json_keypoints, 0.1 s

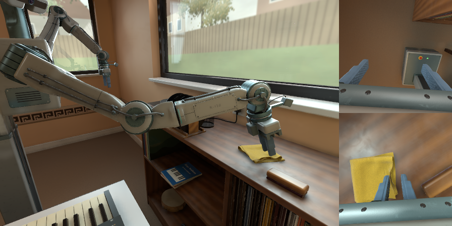R 715 -708 52, 28 -18 -94, -46 -89 3, 22. L 450 378 181, 0 0 -100, 0 -100 0, 110. Camera 165 -982 355, 49 82 -30, 85 -53 -3
{"right": {"points": [680.9, -686.6, 164.8, 724.7, -689.3, 51.1, 705.0, -726.8, 52.3]}, "left": {"points": [450.6, 377.9, 301.4, 450.4, 313.0, 181.3, 450.5, 443.0, 181.4]}}

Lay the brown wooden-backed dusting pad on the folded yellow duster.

{"right": {"points": [665.2, -700.9, 174.2, 722.2, -716.2, 62.2, 658.2, -764.8, 65.2]}, "left": {"points": [450.1, 377.7, 301.6, 450.0, 312.8, 181.6, 450.0, 442.8, 181.7]}}
